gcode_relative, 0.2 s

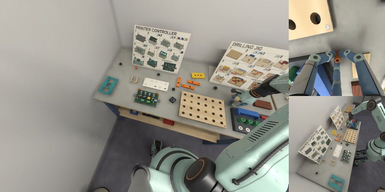R 469 -318 23, 0 0 -100, 75 -66 0, 10, tips 0 -12 146, 12 7 146, -11 6 146. Base. Camera 32 227 669, 44 13 -89, 28 -96 0

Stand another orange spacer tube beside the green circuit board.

G91 G1 X0.0 Y0.0 Z14.9 A0.0 B0.0 C0.0 S0.0
